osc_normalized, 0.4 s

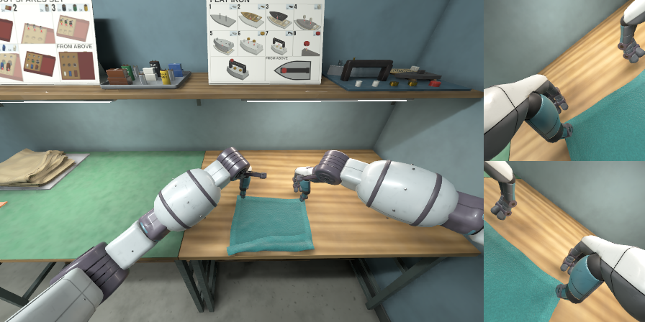R 763 -250 823, -4 -1 -100, 100 8 -4, 34, tips 22 31 153, 29 85 155, 6 86 154. L 779 -9 825, -3 0 -100, -99 14 3, 34, tips 21 -31 153, 30 -85 154, 6 -86 155. Base. Head 0 37. Camera 224 0 1403, 80 0 -60, 0 -100 0

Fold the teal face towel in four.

[-0.010, 0.014, -0.144, 0.000, 0.000, 0.000, 0.42, 0.000, 0.000, 0.000, 0.000, 0.000, 0.000, 0.000, 0.000, 0.000, 0.004, 0.002, -0.146, 0.000, 0.000, 0.000, 0.42, 0.000, 0.000, 0.000, 0.000, 0.000, 0.000, 0.000, 0.000, 0.000, 0.000, 0.000, 0.000, 0.000, 0.000]
